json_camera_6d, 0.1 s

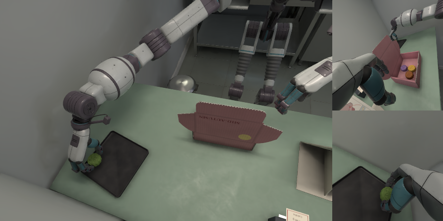R -292 198 782, 15 55 82, -46 78 -43, 46, tips 22 23 153, 30 89 154, 6 91 154. L 413 -28 636, 2 61 80, 91 -34 25, 70, tips 21 -13 153, 30 -103 154, 6 -103 154. Base. Camera 1654, -14 -55 -82
{"right": {"position": [-0.292, 0.198, 0.782], "rotation": [0.876, 0.315, -0.364, -0.459, 0.775, -0.434], "gripper": 0.046, "thumb": [0.022, 0.023, 0.153], "index": [0.030, 0.089, 0.154], "middle": [0.006, 0.091, 0.154]}, "left": {"position": [0.413, -0.028, 0.636], "rotation": [-0.423, -0.717, 0.554, 0.906, -0.345, 0.245], "gripper": 0.070, "thumb": [0.021, -0.013, 0.153], "index": [0.030, -0.103, 0.154], "middle": [0.006, -0.103, 0.154]}, "base": [0.000, 0.000, 0.000]}

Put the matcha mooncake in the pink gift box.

{"right": {"position": [-0.281, 0.165, 0.742], "rotation": [0.877, 0.317, -0.361, -0.458, 0.776, -0.433], "gripper": 0.032, "thumb": [0.022, 0.032, 0.152], "index": [0.030, 0.084, 0.154], "middle": [0.006, 0.087, 0.154]}, "left": {"position": [0.415, -0.028, 0.636], "rotation": [-0.423, -0.718, 0.553, 0.906, -0.344, 0.246], "gripper": 0.070, "thumb": [0.021, -0.013, 0.153], "index": [0.030, -0.103, 0.154], "middle": [0.006, -0.104, 0.154]}, "base": [0.000, 0.000, 0.000]}
